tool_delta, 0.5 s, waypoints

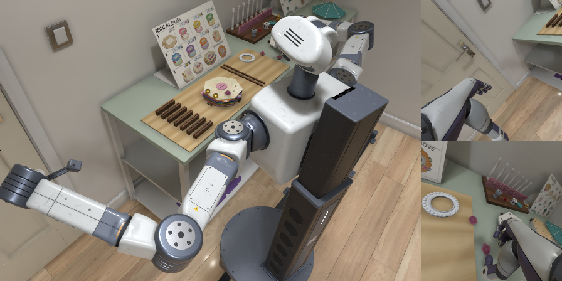R 385 876 1504, 0 100 -1, -28 1 96, 26, tips 16 18 107, 16 75 108, 7 43 74, -10 40 66, -22 39 60. L -410 702 449, 0 100 0, 58 0 -81, 96, tips 15 12 123, 21 -106 124, 4 -106 125, -13 -107 122, -28 -104 102. Base. Camera 925, 1 72 69, 100 -1 0

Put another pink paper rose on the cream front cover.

R489508504499500500501t500500500i499501500m500500500r500500500l501500499 L500500500 B500500500
